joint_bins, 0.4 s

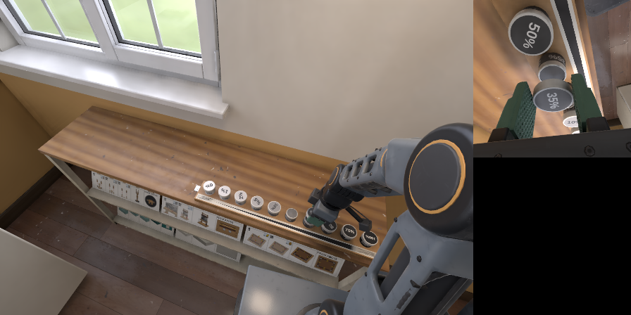R joints -2 14 138 14 27 -85, 367 31 89, 3 11 -99, -96 27 0, 41. Torso joints 455. Base. Camera 14 186 718, 62 16 -77, 25 -97 0

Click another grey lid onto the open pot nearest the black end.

127 132 128 130 124 126 81 128 128 128 128
